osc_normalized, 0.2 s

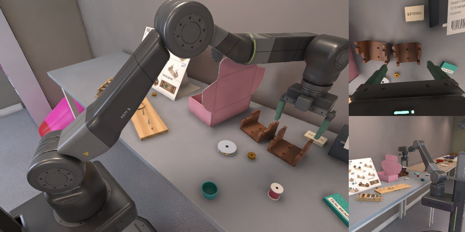R 639 -370 126, -1 0 -100, -10 -100 0, 110. Base. Camera 54 -440 514, 55 59 -59, 72 -70 -3

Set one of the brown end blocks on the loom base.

[0.038, -0.031, -0.090, 0.000, 0.000, 0.000, -1.00, 0.000, 0.000, 0.000]
